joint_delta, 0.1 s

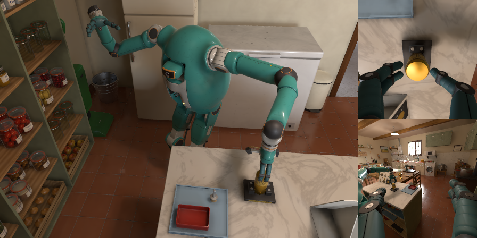R joints 42 56 32 118 -60 76 -104, 383 -231 514, 34 94 -7, 94 -34 1, 126, tips 0 -75 146, 12 74 147, -12 74 147. L joints -35 91 35 80 -82 81 -163, 258 687 136, -1 0 -100, -81 -59 1, 55, tips 0 35 145, 12 -37 146, -12 -37 146. Torso joints 468. Base. Camera 1023 1030 1047, -52 -58 -63, -74 68 -2

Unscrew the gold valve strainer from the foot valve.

L527503432499507456503513t500508501i500495500m500495500
